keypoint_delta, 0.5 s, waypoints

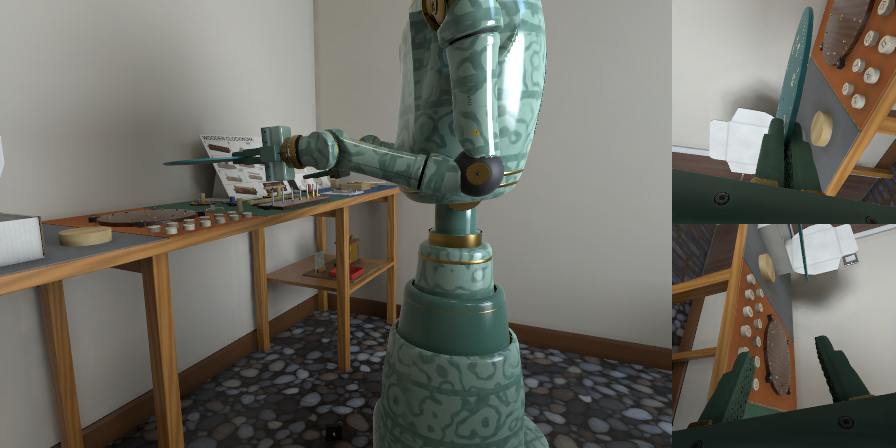R -85 29 1176, -90 17 -40, -16 -99 -6, 55. L -211 6 926, -94 7 34, 6 100 -3, 3. Base. Camera 983, 0 17 99, 100 2 0

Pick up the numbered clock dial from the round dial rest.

R500500501501500500501500500 L500500501500495500501504500 B484425428
